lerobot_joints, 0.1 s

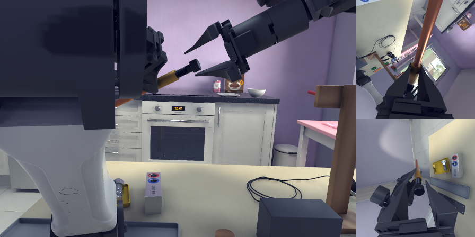R joints 64 7 87 23 81 -108, 302 168 310, 24 86 -45, 11 -48 -87, 46. L joints -15 -40 122 51 37 -90, 319 255 259, 63 -66 -40, 65 17 74, 21. Camera -198 197 288, 98 0 -19, 1 -100 3
{"right_j1.pos": 64.2, "right_j2.pos": 6.6, "right_j3.pos": 87.3, "right_j4.pos": 23.0, "right_j5.pos": 81.0, "right_j6.pos": -108.0, "right_grip.pos": 61, "left_j1.pos": -15.1, "left_j2.pos": -40.4, "left_j3.pos": 122.0, "left_j4.pos": 51.0, "left_j5.pos": 36.7, "left_j6.pos": -90.5, "left_grip.pos": 28}

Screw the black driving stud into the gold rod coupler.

{"right_j1.pos": 64.2, "right_j2.pos": 6.5, "right_j3.pos": 87.6, "right_j4.pos": 23.4, "right_j5.pos": 81.4, "right_j6.pos": -108.7, "right_grip.pos": 17, "left_j1.pos": -15.2, "left_j2.pos": -40.4, "left_j3.pos": 122.0, "left_j4.pos": 50.6, "left_j5.pos": 36.7, "left_j6.pos": -90.5, "left_grip.pos": 15}
